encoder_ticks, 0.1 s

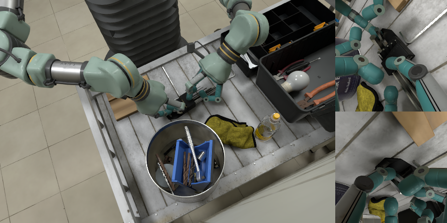R joints 73 31 -83 87 -119 79 104, 556 -77 24, 9 36 -93, -33 89 32, 10, tips 0 -1 147, 17 10 108, -17 9 108. L joints 41 14 -30 83 -138 97 167, 554 -1 36, 7 -76 -65, -94 16 -29, 10, tips 0 -1 146, 16 -10 108, -16 -10 109. Torso joints 206. Base. Camera 858 -147 643, -43 9 -90, 44 89 -12
2873,2396,1104,3043,689,2948,3229,10,0,-1,147,17,10,108,-17,9,108,2513,2213,1708,2993,475,3157,3947,10,0,-1,146,16,-10,108,-16,-10,109,206,0,0,2048

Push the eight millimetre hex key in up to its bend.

2872,2383,1103,3040,684,2947,3239,10,0,1,146,17,10,108,-17,9,108,2509,2211,1702,2982,469,3156,3945,22,0,18,155,16,-10,108,-16,-10,109,206,0,0,2048
